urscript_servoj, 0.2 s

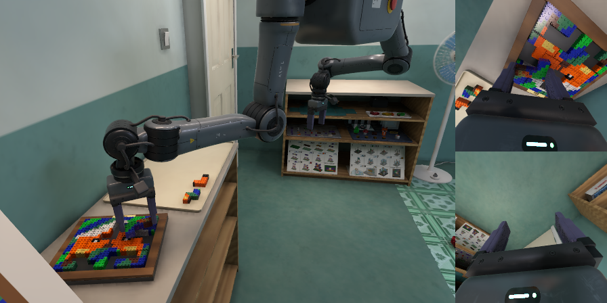R joints -18 43 0 107 -82 -50 96, 267 -379 29, 0 0 -100, 0 100 0, 94. L joints 2 -1 79 99 -16 -99 -85, 150 620 62, 0 0 -100, 37 93 0, 61. Torso joints 502. Base. Camera -403 839 481, 67 -62 -40, -69 -72 -2
servoj([-0.3079, 0.7431, -0.0050, 1.8683, -1.4350, -0.8643, 1.6713]) # right
rq_move(0) # right
servoj([0.0436, -0.0129, 1.3790, 1.7275, -0.2823, -1.7307, -1.4785]) # left
rq_move(88) # left
set_torso([0.502])
set_base([0.000, 0.000, 0.0000])

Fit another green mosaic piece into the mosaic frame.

servoj([-0.3071, 0.7437, -0.0052, 1.8678, -1.4361, -0.8647, 1.6721]) # right
servoj([0.0650, 0.0951, 1.4949, 1.6076, -0.3923, -1.7204, -1.7035]) # left
rq_move(118) # left
